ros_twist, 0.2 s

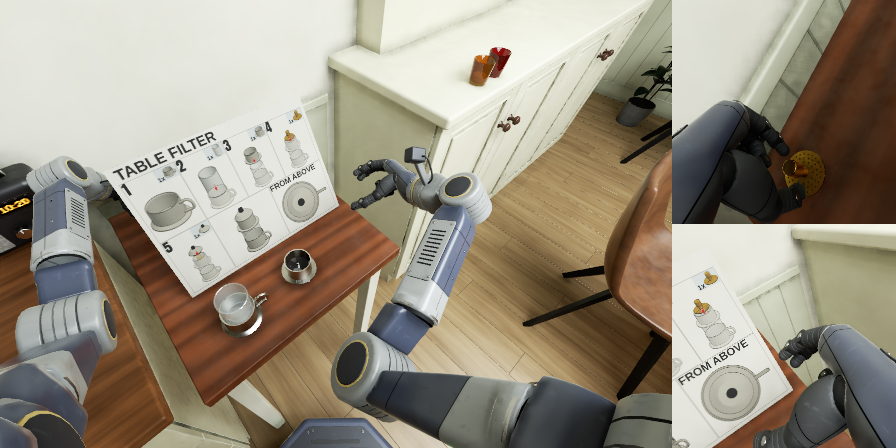R 585 -53 157, 11 79 -60, 99 -14 0, 78, tips 15 0 124, 24 93 125, 6 93 125, -10 40 66, -21 39 60. L 643 496 35, 0 0 -100, -99 -10 0, 19, tips 15 -23 124, 16 -70 125, 6 -44 75, -10 -40 66, -21 -39 59. Base. Camera 110 1 632, 62 -1 -78, -1 -100 0

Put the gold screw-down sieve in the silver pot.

right_twist: {linear: {x: 0.000, y: 0.000, z: 0.000}, angular: {x: 0.00, y: 0.00, z: 0.00}}
right_gripper: {position: 0.078}
right_thumb: {thumb_x: 0.000, thumb_y: 0.000, thumb_z: 0.000}
right_index: {index_x: 0.000, index_y: 0.000, index_z: 0.000}
right_middle: {middle_x: 0.000, middle_y: 0.000, middle_z: 0.000}
right_ring: {ring_x: 0.000, ring_y: 0.000, ring_z: 0.000}
right_little: {little_x: 0.000, little_y: 0.000, little_z: 0.000}
left_twist: {linear: {x: 0.000, y: 0.000, z: 0.000}, angular: {x: 0.00, y: 0.00, z: 0.00}}
left_gripper: {position: 0.014}
left_thumb: {thumb_x: -0.001, thumb_y: -0.022, thumb_z: 0.000}
left_index: {index_x: -0.005, index_y: 0.016, index_z: 0.000}
left_middle: {middle_x: 0.000, middle_y: 0.000, middle_z: 0.000}
left_ring: {ring_x: 0.000, ring_y: 0.000, ring_z: 0.000}
left_little: {little_x: 0.000, little_y: 0.000, little_z: 0.000}
cmd_vel: {linear: {x: 0.000, y: 0.000}, angular: {z: 0.00}}
